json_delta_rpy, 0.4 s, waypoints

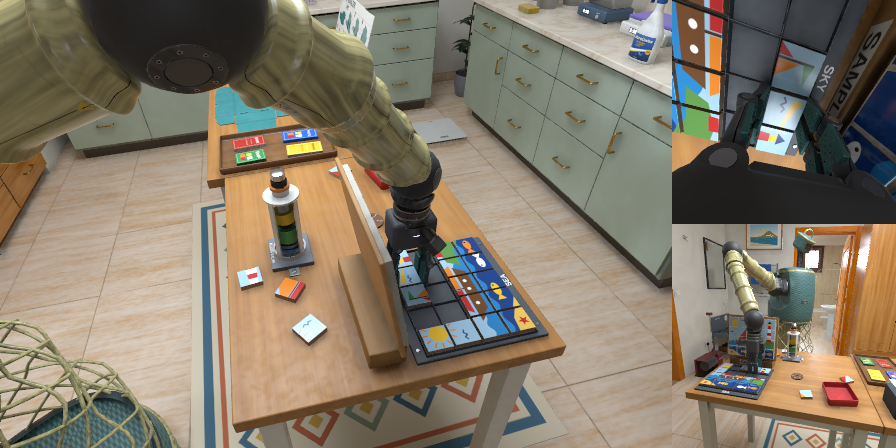R 740 -548 32, 0 0 -100, -83 55 0, 45. Base. Camera 238 -891 653, 53 57 -63, 70 -71 -6

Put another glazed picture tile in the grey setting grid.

{"arm": {"position": {"x": 0.4, "y": -0.7, "z": 0.3}, "grip": 0.54}, "base": {"forward": 0.1, "left": 0.0, "turn_left": 0.0}}
